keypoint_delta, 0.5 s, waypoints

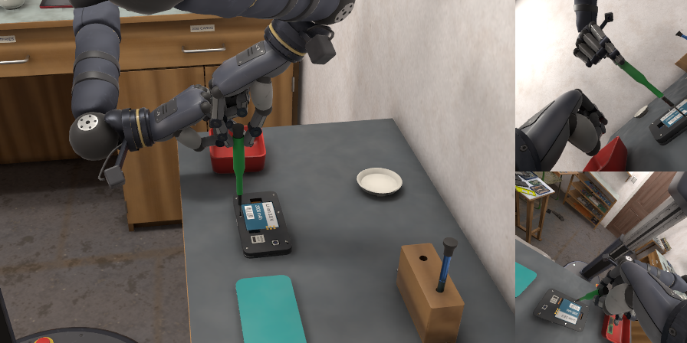R -26 468 783, -2 100 3, -100 -2 -7, 1, tips 15 37 124, 16 61 125, 7 45 63, -10 43 56, -22 42 51. L -29 528 894, 85 49 20, -51 86 5, 0, tips 21 -44 81, 17 -48 124, 6 -44 74, -10 -40 66, -23 -38 60. Base. Camera 1489, 0 56 83, 100 1 0

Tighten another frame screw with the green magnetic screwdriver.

R499503496498500495510500511t503518493i503483494m500500500r500499500l501499501 L500500499501500501501500501t500500500i500500501m500500501r500500500l500500500 B500500500
